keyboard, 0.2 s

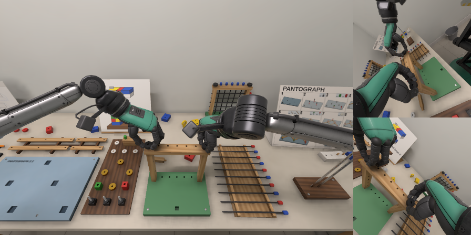R 91 362 299, 0 100 0, -22 0 97, 17, tips 14 30 124, 24 63 125, 6 63 124, -10 41 57, -21 40 52. L -90 360 300, 0 100 0, -100 0 -2, 16, tips 16 -32 124, 23 -62 125, 6 -64 124, -10 -41 58, -21 -41 52. Base. Head 0 35. Camera 1355, 0 64 77, 100 0 0

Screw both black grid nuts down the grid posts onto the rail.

R> e12 x15 index 0 1 0 middle 0 1 1 ring 0 1 0 L> e13 x15 middle 0 0 1
